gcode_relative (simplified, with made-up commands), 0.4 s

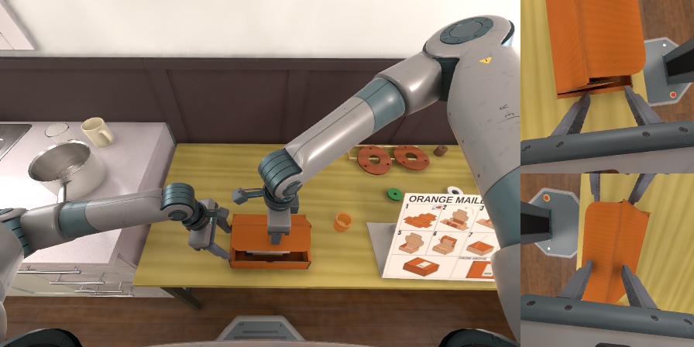R 398 -40 994, 4 0 -100, 100 -2 4, 60. L 399 103 887, 0 -33 -95, -100 1 0, 72. Base. Head 0 52. Camera 129 1 1584, 62 0 -79, 0 -100 0

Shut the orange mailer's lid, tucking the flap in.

T1 G91 G1 X-2.2 Y-0.8 Z-45.0 A-0.1 B-11.1 C0.2 S60.0
